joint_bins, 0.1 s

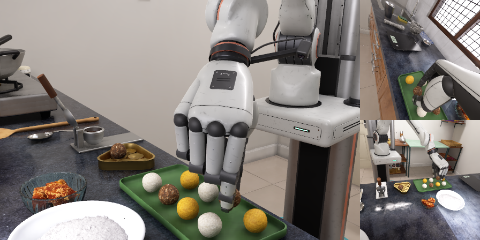R joints -20 31 92 11 24 -31, 717 287 46, 1 1 -100, 87 50 1, 14, tips 22 42 177, 22 91 179, 9 62 98, -14 57 87, -30 57 79. Torso joints 459. Camera 1132 618 309, -66 -70 -28, -73 69 0

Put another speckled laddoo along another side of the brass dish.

130 121 133 104 130 162 0 128 128 128 128 128 128 128 128 128 128 128 127 128 128 128 128
